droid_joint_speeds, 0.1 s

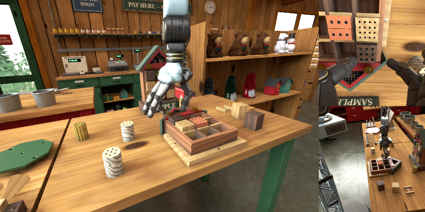R joints 16 64 5 119 35 -4 -106, 545 -90 122, 2 3 -100, 55 83 3, 63, tips 0 -44 176, 30 108 169, 0 43 178, -30 108 169. Torso joints 862. Base. Camera 272 388 325, 55 -77 -33, -82 -57 -5

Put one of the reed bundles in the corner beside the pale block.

[-0.66, 0.01, -0.36, -0.35, 0.43, 0.42, 0.55, 0.50, 0.000, 0.000, 0.000, 0.000, 0.031, -0.025, 0.000, 0.000, 0.000, 0.000, 0.015, -0.017, 0.000, 0.000, 0.000, 0.00]
